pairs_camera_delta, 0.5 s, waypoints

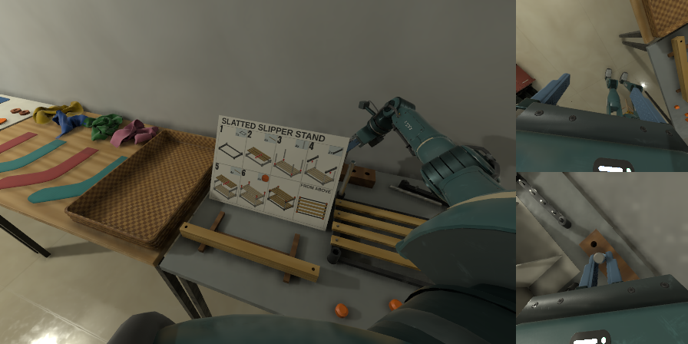R 336 -91 802, -31 40 86, 75 -45 48, 16. L -447 119 261, 0 74 67, 90 -29 32, 110. Base. Camera 1417, 0 -74 -67

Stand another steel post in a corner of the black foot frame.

R: position x=+0 y=-17 z=-15 rotation rx=+0.0 ry=+0.1 rz=+0.0 grip=-8 | L: position x=+0 y=+0 z=+0 | base forward=+0 left=+0 turn_left=+0.0
